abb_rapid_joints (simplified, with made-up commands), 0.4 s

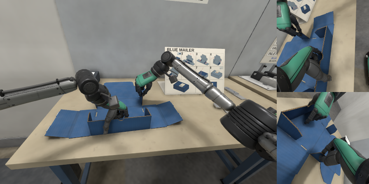R joints 93 27 -57 58 94 -81 -74, 687 -126 61, 25 0 -97, -7 100 -2, 0, tips 15 40 124, 17 52 125, 6 43 65, -9 40 58, -21 40 53. L joints 106 35 -88 101 87 -66 16, 524 7 26, -17 11 -98, -60 78 19, 57, tips 15 2 125, 15 -96 126, 6 -43 74, -10 -40 66, -21 -39 59. Torso joints 125. Base. Camera 221 -15 377, 83 -16 -53, -16 -99 5
T_ROB_R: MoveAbsJ [93.4,27.3,-56.8,57.8,94.5,-80.6,-73.8], v10, fine, tool0;
T_ROB_R: g_MoveTo 0.0;
T_ROB_R: Set_thumb [15.1,40.0,123.8];
T_ROB_R: Set_index [16.6,51.6,125.1];
T_ROB_R: Set_middle [6.3,43.4,65.3];
T_ROB_R: Set_ring [-9.3,39.8,57.9];
T_ROB_R: Set_little [-21.1,39.8,52.9];
T_ROB_L: MoveAbsJ [106.4,34.6,-88.1,100.8,86.8,-65.9,15.9], v10, fine, tool0;
T_ROB_L: g_MoveTo 56.6;
T_ROB_L: Set_thumb [15.0,2.3,124.5];
T_ROB_L: Set_index [15.1,-95.6,125.5];
T_ROB_L: Set_middle [6.1,-43.2,74.3];
T_ROB_L: Set_ring [-9.6,-40.0,65.7];
T_ROB_L: Set_little [-21.1,-39.1,59.1];
Set_torso [124.7];
Set_base [0.0,0.0,0.0];

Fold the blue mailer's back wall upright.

T_ROB_R: MoveAbsJ [91.3,30.5,-56.5,64.7,93.3,-78.2,-71.2], v80, fine, tool0;
T_ROB_R: Set_thumb [19.2,67.9,110.2];
T_ROB_R: Set_index [22.8,23.1,109.3];
T_ROB_R: Set_middle [6.3,44.5,63.2];
T_ROB_R: Set_ring [-10.4,40.9,57.0];
T_ROB_R: Set_little [-21.1,40.8,51.9];
T_ROB_L: MoveAbsJ [105.5,33.0,-89.0,98.1,88.1,-67.0,13.6], v30, fine, tool0;
T_ROB_L: g_MoveTo 61.6;
T_ROB_L: Set_thumb [10.9,1.1,124.3];
T_ROB_L: Set_index [19.1,-108.6,122.5];
T_ROB_L: Set_middle [6.0,-43.4,73.8];
T_ROB_L: Set_ring [-9.7,-40.1,66.3];
T_ROB_L: Set_little [-20.9,-39.0,59.0];
Set_torso [123.6];
Set_base [0.1,0.0,0.0];
